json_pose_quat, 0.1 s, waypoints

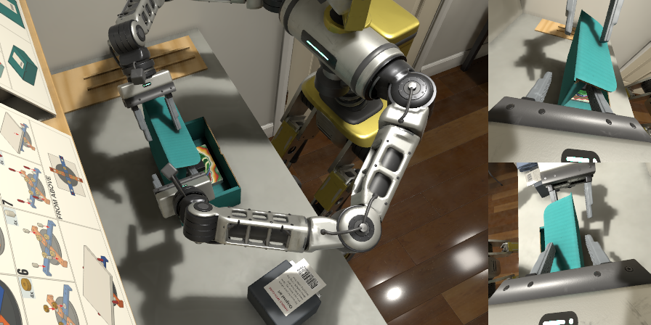R 481 -73 238, 7 64 -76, 99 -11 0, 59. L 509 9 186, -15 -87 -47, -99 17 0, 66. Base. Camera 699 539 1037, -33 -45 -83, -82 57 2
{"right": {"position": [0.481, -0.073, 0.238], "rotation": [0.231, -0.701, -0.625, -0.256], "gripper": 0.059}, "left": {"position": [0.509, 0.009, 0.186], "rotation": [0.393, 0.552, -0.655, 0.333], "gripper": 0.066}, "base": [0.000, 0.000, 0.000]}

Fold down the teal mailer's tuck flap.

{"right": {"position": [0.482, -0.075, 0.236], "rotation": [0.228, -0.701, -0.627, -0.253], "gripper": 0.058}, "left": {"position": [0.504, 0.017, 0.177], "rotation": [0.392, 0.553, -0.655, 0.334], "gripper": 0.074}}
